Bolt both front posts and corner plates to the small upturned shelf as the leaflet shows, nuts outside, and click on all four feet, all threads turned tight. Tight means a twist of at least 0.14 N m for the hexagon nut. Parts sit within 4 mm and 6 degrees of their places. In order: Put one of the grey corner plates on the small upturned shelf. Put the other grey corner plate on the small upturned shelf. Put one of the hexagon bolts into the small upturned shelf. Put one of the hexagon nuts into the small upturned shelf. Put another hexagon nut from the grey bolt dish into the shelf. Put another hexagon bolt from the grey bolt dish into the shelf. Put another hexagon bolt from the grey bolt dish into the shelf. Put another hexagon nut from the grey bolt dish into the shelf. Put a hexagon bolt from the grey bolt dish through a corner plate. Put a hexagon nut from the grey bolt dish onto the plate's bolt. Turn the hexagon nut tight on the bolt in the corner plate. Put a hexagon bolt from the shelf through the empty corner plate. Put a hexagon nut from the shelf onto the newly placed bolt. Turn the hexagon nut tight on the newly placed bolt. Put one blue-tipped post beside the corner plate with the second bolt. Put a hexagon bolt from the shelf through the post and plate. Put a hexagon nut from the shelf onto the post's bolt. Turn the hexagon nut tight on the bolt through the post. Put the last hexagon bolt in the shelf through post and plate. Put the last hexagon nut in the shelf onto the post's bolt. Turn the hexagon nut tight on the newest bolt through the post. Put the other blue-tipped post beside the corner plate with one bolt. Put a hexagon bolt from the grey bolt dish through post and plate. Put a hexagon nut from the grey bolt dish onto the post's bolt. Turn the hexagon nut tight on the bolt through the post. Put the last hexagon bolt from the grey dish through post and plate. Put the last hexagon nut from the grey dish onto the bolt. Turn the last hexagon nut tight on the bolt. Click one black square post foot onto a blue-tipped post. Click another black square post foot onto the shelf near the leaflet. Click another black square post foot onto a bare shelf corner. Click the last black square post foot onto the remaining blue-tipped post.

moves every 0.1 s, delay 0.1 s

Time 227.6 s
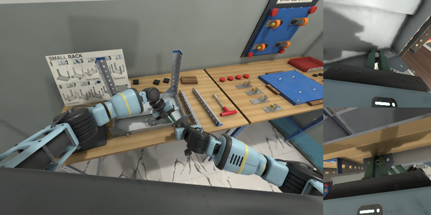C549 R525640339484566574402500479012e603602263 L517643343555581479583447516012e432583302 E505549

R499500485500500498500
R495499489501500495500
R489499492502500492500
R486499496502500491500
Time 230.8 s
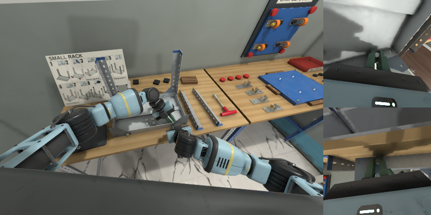C549 R518641337492565575403511480012e594605266 L517642343556580479583446516012e432583302 E505549

R500500501497500514500e512498494
R499500501497500514500
R500500501497500513500
R500499501499501509500
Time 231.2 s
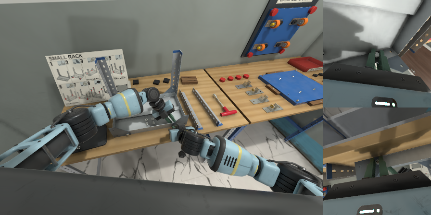C549 R517641337479566572403492479012e599605263 L517642343555581479583447516012e432583302 E505549

hold
hold
R500500502501500495500
R500500503503500489500
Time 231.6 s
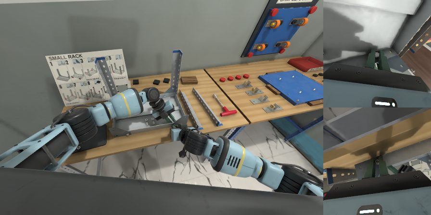C549 R517641337475565572403485480012e600605261 L517642343555581479583447516012e432583302 E505549

R501500503503500486500
R501499504503500486500
R500499504503500487500
R500499505503500489500e490497510
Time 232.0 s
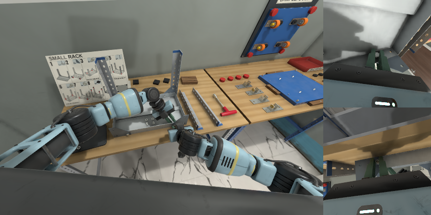C549 R517641337487566574402503479012e596605265 L517642343555581479583447516012e432583302 E505549

R500499505502500497500e498497505 L502501496
R499499504500499507500
R499500504498500512500
R499500503498500514500
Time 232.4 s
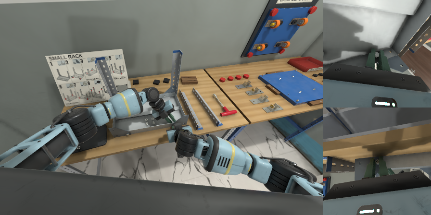C549 R517641337489566574402508479012e595604266 L517642343556580479583447516012e432583302 E505549

R499499503498500514500
R499499503498501514500
R499499504499501509500
hold
